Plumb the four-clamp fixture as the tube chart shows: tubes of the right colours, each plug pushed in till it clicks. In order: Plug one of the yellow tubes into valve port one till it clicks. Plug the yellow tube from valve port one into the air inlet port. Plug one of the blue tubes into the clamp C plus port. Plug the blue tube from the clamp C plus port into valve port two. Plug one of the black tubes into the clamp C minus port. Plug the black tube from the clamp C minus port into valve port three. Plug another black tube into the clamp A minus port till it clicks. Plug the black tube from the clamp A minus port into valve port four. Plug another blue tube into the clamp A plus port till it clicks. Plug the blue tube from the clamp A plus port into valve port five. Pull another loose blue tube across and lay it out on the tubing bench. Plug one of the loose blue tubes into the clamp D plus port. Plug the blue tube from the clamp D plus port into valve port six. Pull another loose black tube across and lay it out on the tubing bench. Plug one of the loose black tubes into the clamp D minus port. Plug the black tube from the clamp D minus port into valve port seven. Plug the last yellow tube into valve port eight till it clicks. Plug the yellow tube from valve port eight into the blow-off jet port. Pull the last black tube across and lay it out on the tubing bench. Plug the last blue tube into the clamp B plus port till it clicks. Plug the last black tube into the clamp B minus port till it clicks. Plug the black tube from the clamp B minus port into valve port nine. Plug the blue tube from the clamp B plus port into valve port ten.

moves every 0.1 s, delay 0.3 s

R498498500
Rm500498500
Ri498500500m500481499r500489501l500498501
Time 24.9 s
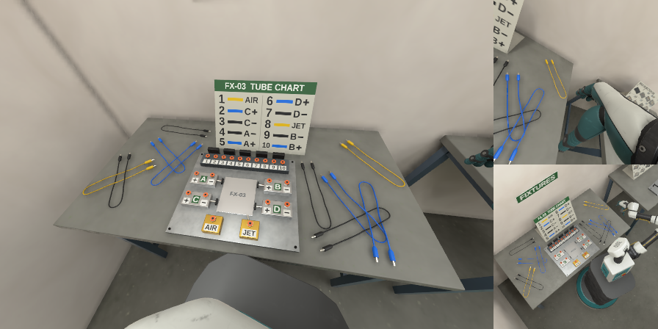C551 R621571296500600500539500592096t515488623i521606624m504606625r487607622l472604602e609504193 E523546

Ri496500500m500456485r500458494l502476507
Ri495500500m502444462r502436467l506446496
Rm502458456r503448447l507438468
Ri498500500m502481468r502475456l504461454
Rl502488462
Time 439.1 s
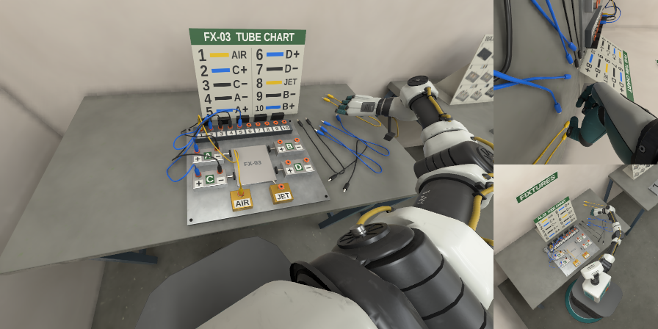C557 R613606396496562579400500495010t517529606i518565607m506543574r490540566l479539560e609558290 E473548

hold
R498497497
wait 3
R498504497500499500500
R498511497
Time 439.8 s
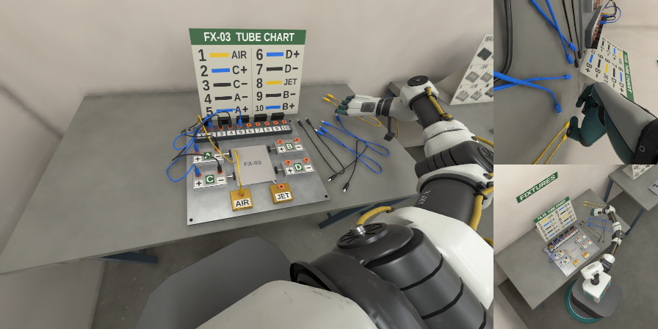C557 R613606396496562579400500495010t517529606i518565607m506543574r490540566l479539560e609557290 E473548

R498516497500499500500
R499514498
R498512498
R498510497
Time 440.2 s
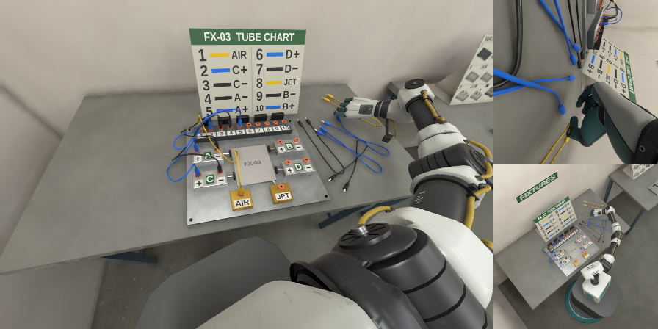C557 R613610396495562578400500494010t517529606i518565607m506543574r490540566l479539560e608561291 E473548

R498507497
R499505497t500505500i500496500
R499503497
Ri500496500
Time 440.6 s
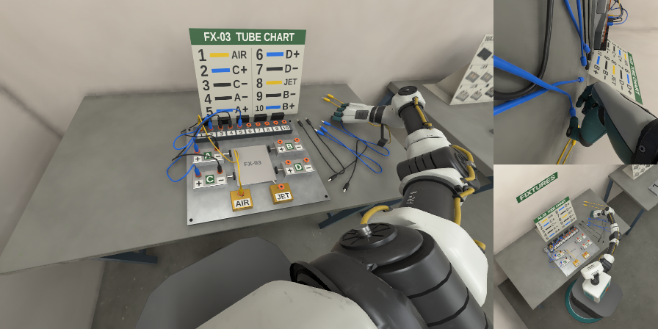C557 R613615396495562578400500494010t517529606i518565607m506543574r490540566l479539560e605565293 E473548

R499500497i501496500
Ri501495500
Rt501501500
R499500497t500502500i500495500
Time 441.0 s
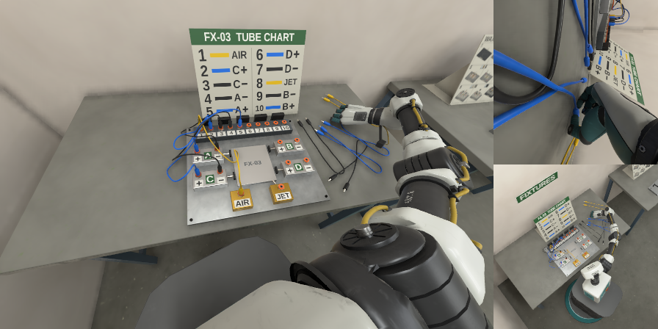C557 R613617397495562579400500494004t517533606i518562607m506543574r490540566l479539560e605566293 E473548

R499497497t501501499i500498499
R500494497t501507496i501493496m500500498r500500498l500500498
R500489498t502512493i503488493m500500497r500500497
R499484498t501510495i502491495m500500497l501500497
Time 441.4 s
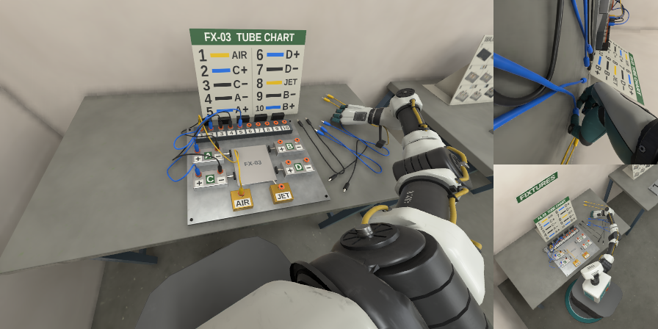C557 R613616397495562579400500494002t517534606i518559608m506543574r490540566l479539560e605566293 E473548

R498481497t501506497i501493497m500500497r500500497
R498482496m500500497r500500497l501501497
R498487496m500500497
Rm500500497r500500497l500500498
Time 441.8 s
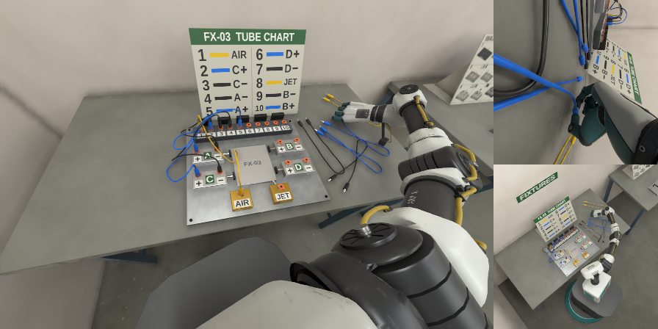C557 R613612397495562578400500494001t517535606i520559607m506543570r490540563l479539557e607563292 E473548

Rm500500497r500500497l500500498
hold
Rm500500497r499501498l500501498
R498491497500498501500
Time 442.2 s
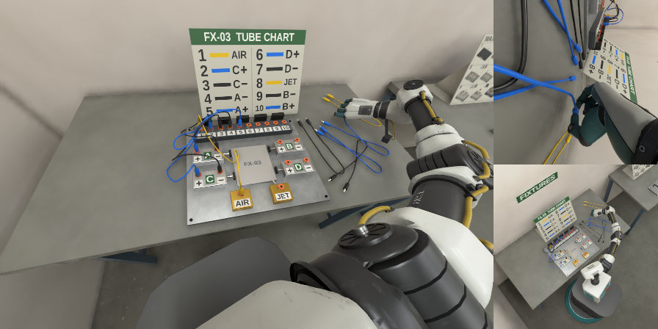C557 R613609396495562578400500494001t518535606i519558607m506543566r491540559l479540554e608561291 E473548

R497480495500497503500
R493465492501495507500m500501499r500501499l500501499
R490452489502492512500
R486444485503488516500
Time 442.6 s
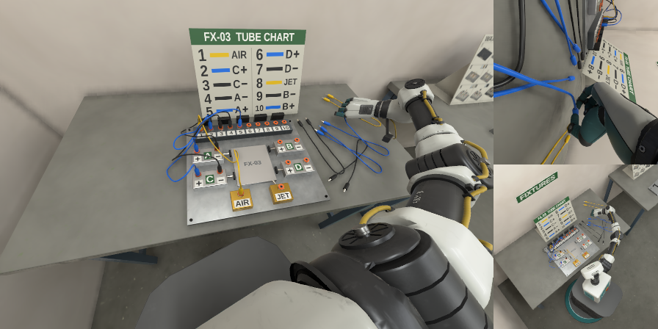C557 R613608396493562578400499492001t518535606i519558607m506543564r490541558l479541552e607561291 E473548

R481443482503485518500t501508496i501492496m500501500r500501499
R475448476503482516500t501510495i501491495
R468456469502477513500t501511494i501489494r500501499
R464468464500474509500t501513493i502488493r500501499
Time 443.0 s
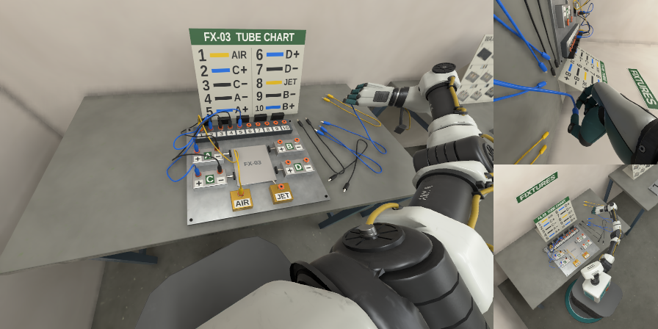C557 R608589393473557578404482479002t518535606i519558607m506544563r490541557l478542551e608556293 E473548

R461481462497473506500t501514492i503487492
R460492463491477505500t501515492i503486492
R461498467483482505500t502516491i503485491
R462500470477486502500
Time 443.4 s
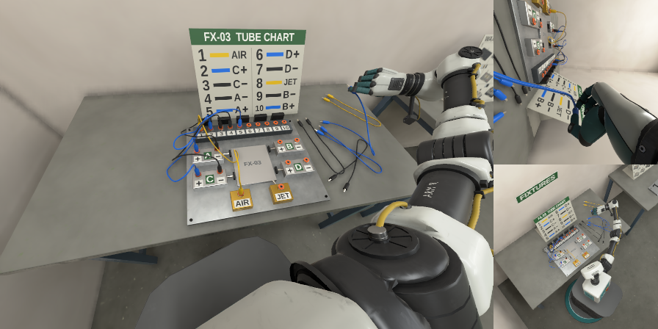C557 R593572379438549561422466448002t518535606i519558608m506545563r490543556l478542551e607554294 E473548

R460500470475487496500
R458500468477485490500
R456499464479484486500
R455499462480484485500
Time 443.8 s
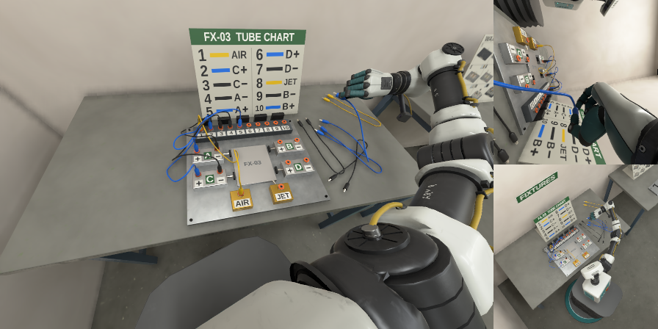C557 R577573366427561531435449444002t518535606i518558608m506545563r490543556l478542551e608554292 E473548

R458499460480485484500
R461500458480487483500
R463501456480489481500
R468505457480492480500
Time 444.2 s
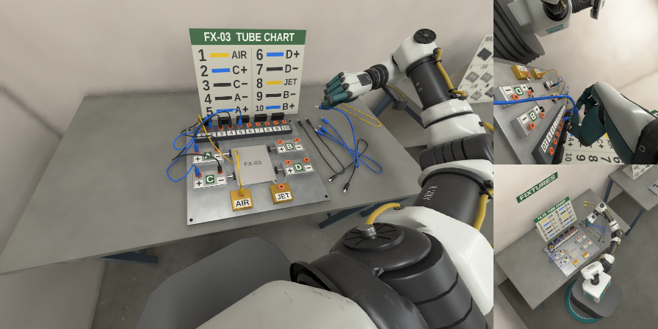C557 R560574351438579495436446445002t518535606i518558608m506545563r490543556l478542551e608555292 E473548

R475510462480496480500
R481513471480502480500
R487513481482508479500
R490513487484512478500
